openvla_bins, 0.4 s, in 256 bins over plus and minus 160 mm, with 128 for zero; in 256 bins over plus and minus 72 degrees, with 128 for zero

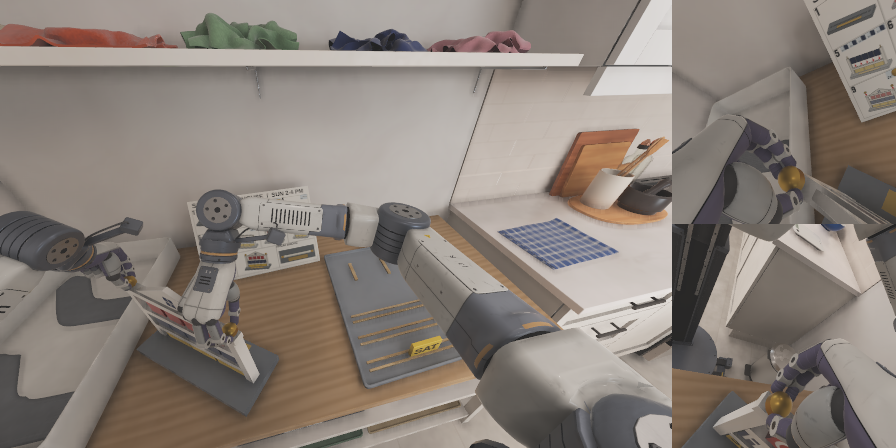R -202 197 423, 0 81 58, -19 57 -80, 18, tips 14 31 124, 24 64 125, 6 63 124, -10 41 57, -21 41 52. L -484 131 516, 0 82 57, 58 47 -67, 18, tips 16 -31 124, 23 -65 125, 6 -62 124, -10 -41 58, -21 -40 52. Base. Head -22 35. Camera 644, 0 -82 -57

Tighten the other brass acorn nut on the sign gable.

127 128 128 128 190 171 6 128 127 128 128 128 128 128 128 127 127 128 128 128 128 128 128 128 127 128 191 172 7 127 125 127 128 130 127 129 129 127 127 126 127 127 127 126 128 128 128 128 128
